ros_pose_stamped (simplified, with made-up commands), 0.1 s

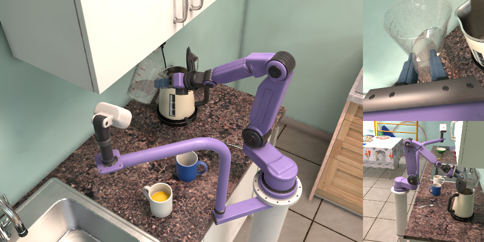R 431 278 1173, 65 63 -43, 33 -74 -59, 26. Camera -636 565 2039, 68 -23 -69, -33 -94 -1
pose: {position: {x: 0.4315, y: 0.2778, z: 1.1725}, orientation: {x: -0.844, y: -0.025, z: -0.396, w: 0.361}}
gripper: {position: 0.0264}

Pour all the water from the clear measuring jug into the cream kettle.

pose: {position: {x: 0.4321, y: 0.2778, z: 1.1754}, orientation: {x: -0.840, y: -0.026, z: -0.401, w: 0.365}}
gripper: {position: 0.0000}
